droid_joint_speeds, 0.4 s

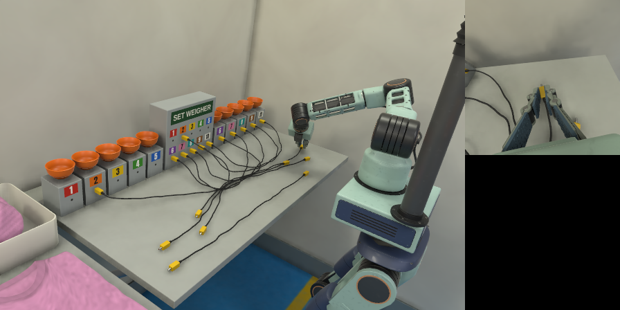R joints 81 83 67 107 -134 80 115, 466 -446 858, 16 -69 -71, -98 -22 0, 13. Torso joints 392. Camera -142 1078 1518, 49 -76 -42, -81 -58 11

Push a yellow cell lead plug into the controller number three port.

[-0.04, -0.17, 0.26, 0.29, 0.17, 0.14, -0.10, 1.00, 0.000]
